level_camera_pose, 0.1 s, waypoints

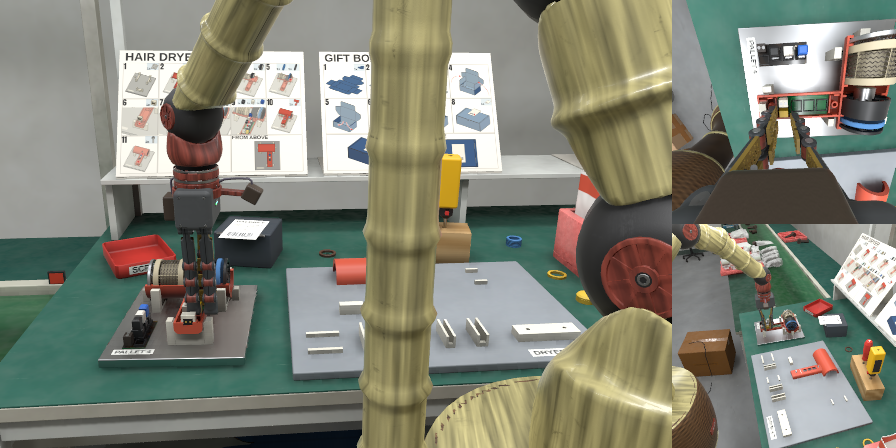R -197 395 821, 0 100 0, -5 0 100, 20. Base. Camera 475, 0 32 95, 100 -1 0
R451599455500600500495500600020 B500500500

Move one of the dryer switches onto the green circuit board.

R450597455500600500495500600020
